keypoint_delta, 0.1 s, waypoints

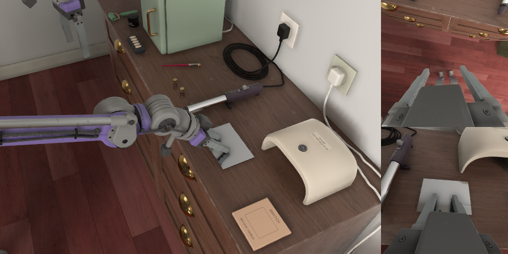R 94 717 597, 63 72 28, 40 0 -91, 40. L -297 539 784, 0 100 0, 65 0 -76, 80. Camera 735, 1 74 67, 100 -1 0

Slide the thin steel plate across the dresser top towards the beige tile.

R502503479497502498497502498 L501500500500501500500501500
